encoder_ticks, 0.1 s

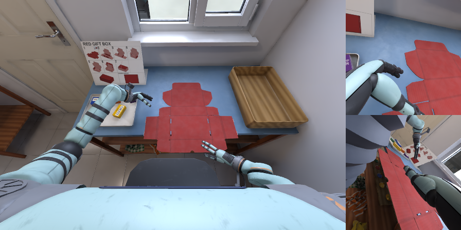R joints -26 60 -32 131 26 -19 10, 209 -202 802, 19 19 -96, 68 68 27, 24, tips 52 85 63, 22 118 85, 3 125 89. L joints 26 32 -21 89 86 -74 77, 496 131 870, -23 -82 -53, -86 -9 51, 81, tips 13 10 103, 18 -89 104, 4 -89 105. Torso joints 297. Base. Head 0 56. Camera 98 0 1409, 50 0 -87, 0 -100 0
1749,2734,1682,3539,2339,1837,2159,24,52,85,63,22,118,85,3,125,89,2348,2414,1812,3060,3024,1201,2928,81,13,10,103,18,-89,104,4,-89,105,297,0,0,2048,2049,2685

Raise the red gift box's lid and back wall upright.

1751,2731,1680,3536,2337,1837,2158,25,47,87,63,22,120,83,3,129,86,2348,2414,1812,3060,3024,1201,2928,81,13,10,103,18,-89,104,4,-90,105,297,0,0,2048,2049,2685
